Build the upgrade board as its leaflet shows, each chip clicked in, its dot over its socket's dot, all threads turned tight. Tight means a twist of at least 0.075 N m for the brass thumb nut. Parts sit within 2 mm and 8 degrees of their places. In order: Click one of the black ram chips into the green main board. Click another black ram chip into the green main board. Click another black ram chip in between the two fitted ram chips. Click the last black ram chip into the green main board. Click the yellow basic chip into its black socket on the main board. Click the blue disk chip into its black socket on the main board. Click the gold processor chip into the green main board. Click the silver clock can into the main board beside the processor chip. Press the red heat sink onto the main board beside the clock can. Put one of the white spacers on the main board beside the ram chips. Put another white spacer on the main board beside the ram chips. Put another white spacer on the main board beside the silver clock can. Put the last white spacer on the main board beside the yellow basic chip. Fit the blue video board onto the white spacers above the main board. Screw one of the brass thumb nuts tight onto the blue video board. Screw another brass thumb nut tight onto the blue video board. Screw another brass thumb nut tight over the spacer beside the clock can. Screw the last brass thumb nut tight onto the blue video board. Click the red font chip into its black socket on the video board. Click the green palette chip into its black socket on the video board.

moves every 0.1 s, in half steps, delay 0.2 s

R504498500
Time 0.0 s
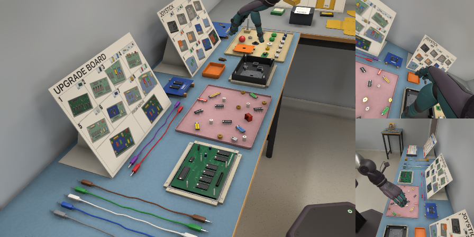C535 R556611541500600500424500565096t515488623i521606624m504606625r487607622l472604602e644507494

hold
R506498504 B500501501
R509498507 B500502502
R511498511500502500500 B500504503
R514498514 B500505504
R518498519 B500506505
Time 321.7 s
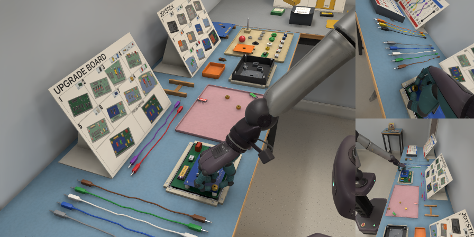C535 R519664410501600501405501469011t517528606i518565608m507543574r490540566l479539559e605551435

R502496500498446502500t500501500i500499500
R500496500498428502500t500505500i500495500
R502498498498398500500
R500498498498372500500i501495500
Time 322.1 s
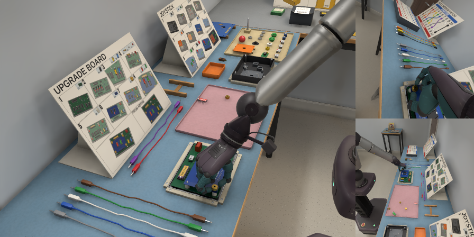C535 R518664410500600501419501441009t517530606i518564608m507543574r490540566l479539559e602553447

R500498500498358500500t501499500i501495500
R500498502498366500500t500497500i501495500
R500500502498384500500t500499499i500499499
R502500502500434500500t499503498i500498498r500500499
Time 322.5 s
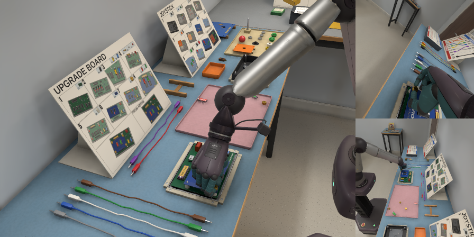C535 R518664409500600500478500402005t518530607i519559609m507543574r490540566l479539559e590563462

R504500504500494500500t500506497i501495496m500500497r500500497l500500498
R504498504500556500500t500507497i501493496
R504498504500602500500t501505498m500500497r500500497l501500497
R504500504500630500500t501506498i501492496m500500497r500500497
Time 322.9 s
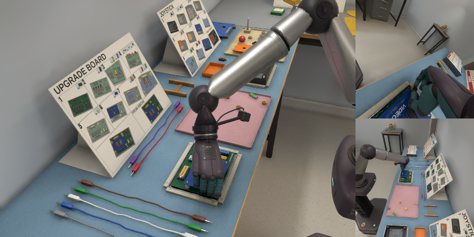C535 R518664409500600500497500400003t517533606i518559608m507543572r490540564l479539558e586567464

R504500506502644500500m500500497r500500497l501501497
R506500506500632500500m500500497r500500497
R506500504500604500500m500500497r500500497l500500498
R506500504500578502500m500500497l500500498
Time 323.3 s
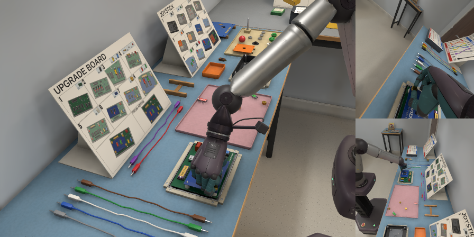C535 R518664410501600501431501427003t517533606i518559608m507543568r490540561l479540555e599556453

R506500502500562500500m500500497r500501497l500500498
R506500502500558500500
R506500502500554500500m500501498l500501499e523488414
R506500502500552502500
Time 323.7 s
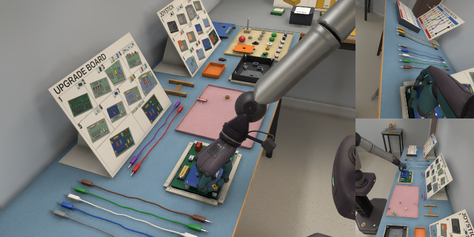C535 R518664410501600500410501456003t517533606i518559608m507543565r491540558l479540553e604551439

R506500502500548502500r499501499l500501499
R506500502500546502500m500501499l500501499e520500409
R506500500500546500500
R506500500500546500500r500502499e520508409
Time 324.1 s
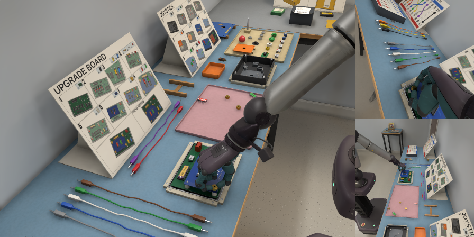C535 R518664411500600500401500483003t518533606i518559608m507544564r490541557l479541552e608550425

R506500500502544500500
R506500500502548500500e520516409
R506502500502562500500
R506500500502578500500e522538374
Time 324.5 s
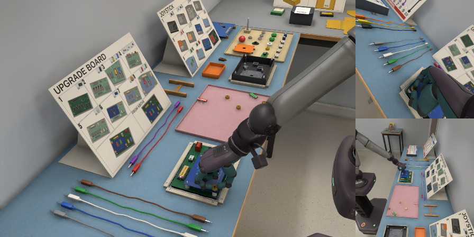C535 R519664411501600500401501511004t518533606i518559608m507545563r490543556l478541551e611551411

R506500500502592502500
R506498500502610502500
R506498500502628502500
R506498498502642502500
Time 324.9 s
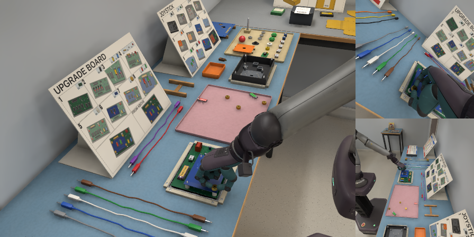C535 R519664411501600500416501555004t518533606i518559608m507545563r490543556l478541551e613558391

R506498496502644502500t500504498i501494497
R504498496502630502500t500501499i500498499
R504500496502602502500t500499500i500501500
R502500498500542500500t500496500i500503500
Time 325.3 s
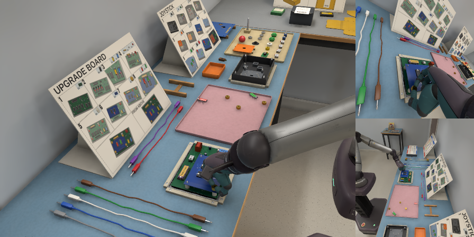C535 R519664410500600500469500595004t518533606i518559608m507545563r490543556l478541551e608574373

R502500502500482500500t500495501i500505499
R502498504498424500500
R502498504498386500500t500499500i499503500m500499503r500499502l500499501
R500498502500364500500m500499507r500496503l501497503
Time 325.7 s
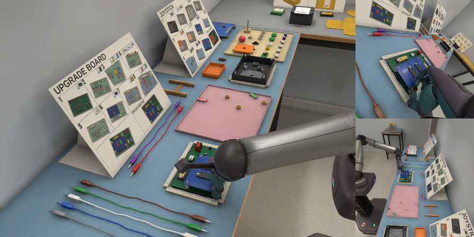C535 R519664410500600500484500599011t518529607i518563608m507545563r490543556l478541551e607575372

R500498502500356500500m500498507r500499505l500498505
R500500500500366502500m500499507r500499503l500499503
R500498500498384502500m499500505r500501505l500500502
R500498500498398502500r500499505l500501503
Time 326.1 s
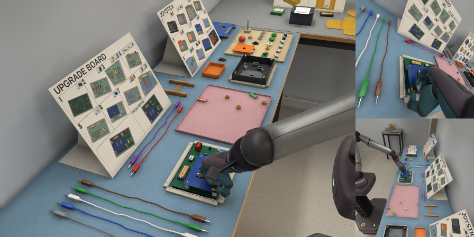C535 R519664411502600500427501568010t518529606i517565608m507543570r490541560l478539555e613560388

R500496500498416502500r500499505e482456627
R500494500500434504500r500500502l500501503
R500494500500448504500m500500501r500500501
R500496500500454502500l501500501
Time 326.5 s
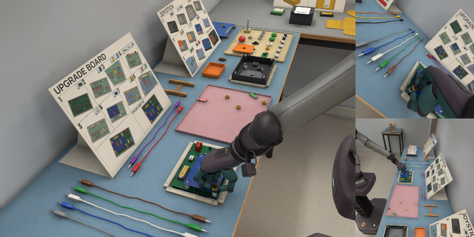C535 R519664411501600500401501515010t518529606i517565608m506543573r490540565l478540558e611552409

R500496502498456500500
R500496502498456500500l501499500e482494591
R500496502498456500500l500499501
R502496500500454502500
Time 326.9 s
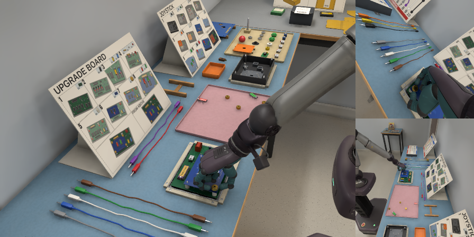C535 R519664411501600500401501489010t518529606i517565608m506543574r490540566l479540559e608550424

R502498500500450502500e479508589
R502496500500448502500
R500496500498446500500e479514579
R500496500498446500500
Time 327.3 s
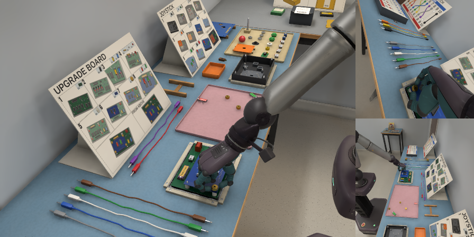C535 R519664410500600501407501464010t518529606i517565608m506543574r490540566l478539560e605551438

R500498500498436500500t500505500i501495500
R500498498498408500500
R500496498498380500500i501494499
R500496498498362500500t499499500i500494499
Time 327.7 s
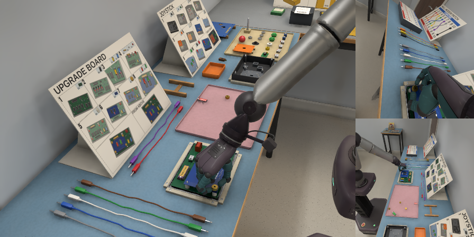C535 R518664410501600501425501433006t518532606i518562608m506543574r490540566l478539560e600554450

R500496500498362502500t499497500i500495500
R500500502498378500500t500499499i500499500
R502500504498406500500t500503498i500498498m500500499r500500499l501500499
R504502504500442498500t500506497i501496496m500500497r500500497l501500497
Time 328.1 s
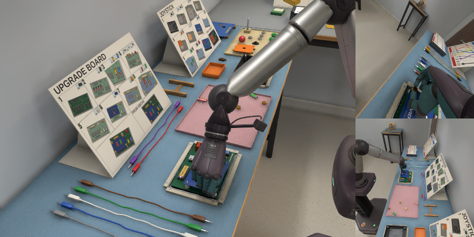C535 R518663409500600500490500401006t518530607i518558609m506543574r490540566l478539560e588566464

R504500502t500505498i501496497
Rt500501499i501497498m500500497r500500497
Rt500501500i501496498m500500497r500500497l500500497
Rm500500497
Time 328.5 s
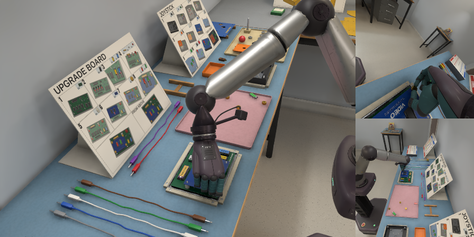C535 R518664409500600500515500401003t518533605i518559608m506543571r490540563l479539557e582570466

R502500502500502500500t500503499i501494497m500500497r500500497
R502500502500522502500m500500497r500500497l501501498
R502500502500548502500t500504498i501493497m500500497l501501498
R502500502500584502500m500500497r500501498l500501498
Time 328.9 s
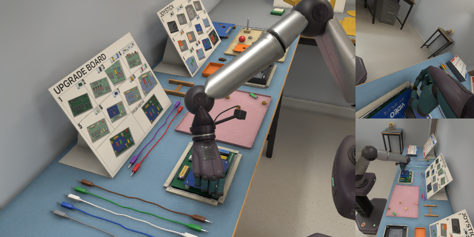C535 R518664409501600500515500401003t518533606i519559608m506543568r490540560l479539555e582570465

R502500504500614500500m500500497l500501498
R504500504500636500500
R504500506500644500500m500501498r499501499l500501499
R506500506500626502500
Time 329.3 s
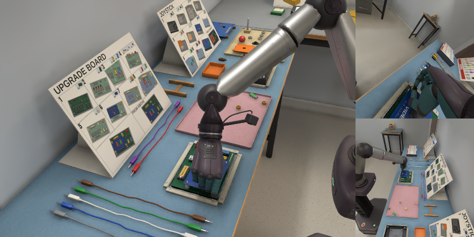C535 R518664410500600500469500405003t518533606i518559608m506543564r491541558l479541552e593561461

R506500504500596502500
R506500504500572502500m500501500r500501499
R504502502500558500500
R504502502500554500500
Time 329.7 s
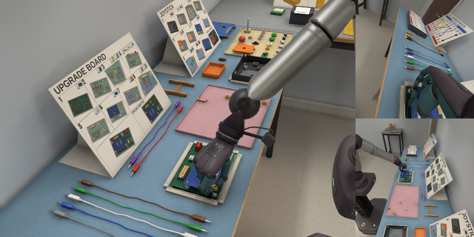C535 R518664410500600500417500444003t518534606i518559608m506544563r490541557l478541551e603553446

R506502502500552500500e521488411
R506502502502550500500
R506502502502548500500e521496411
R506502502502546500500
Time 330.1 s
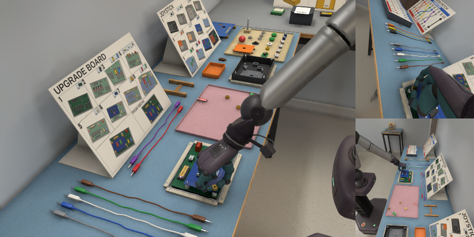C535 R518664410501600500404500472004t518534606i518559608m506545563r490542556l478541551e606550432

R506502502500544500500
R506502502500544500500
R506502502500544500500e519512411
R506502502502550500500e518518403
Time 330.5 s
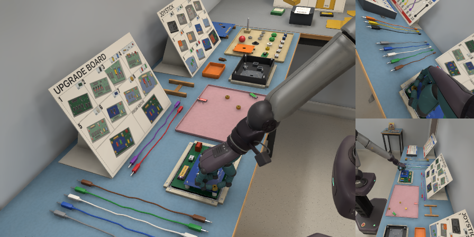C535 R518664410500600499400500497004t518534606i518559608m506545563r490542556l478541551e609550418

R506502502502564500500
R506502502502580500500e522542370
R506500500504594500500
R506500500504614500500
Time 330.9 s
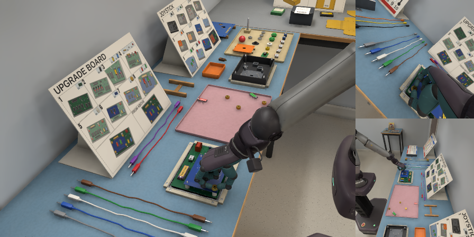C535 R519664410501600499404501527004t518534605i518559608m506545563r490542556l478541551e612554402

R506500500504630500500
R506500498502644502500
R506500498502642502500t500502499i501495498
R504500498502624500500t500501499i500499499
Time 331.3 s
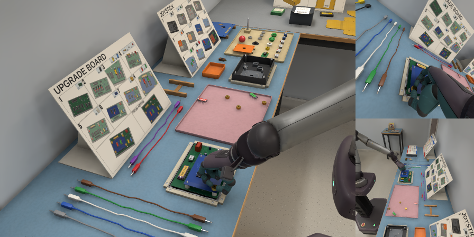C535 R519664410500600499446501584004t518533606i518559608m506545563r490542556l478541551e612567379

R504500498502590498500t500499500i500502500
R502500500500530498500t500496501i499504500
R502500502500470498500t500495500i500505500
R502498502500414500500
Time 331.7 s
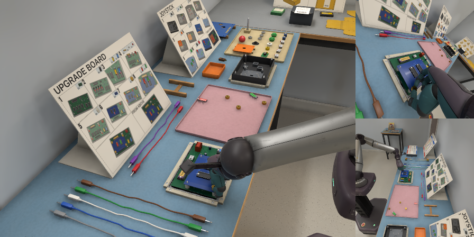C535 R519664410500600500497500600005t518533606i518560608m506545563r490542556l478541551e604578371

R502498502500380500500i500503500m500500501r500500501l500500501
R502498502500360500500m500499505r500499502
R500500502500358500500m500500506r500498506l500498505
R500500500500370500500t499500501m500500506r500500505l500499503
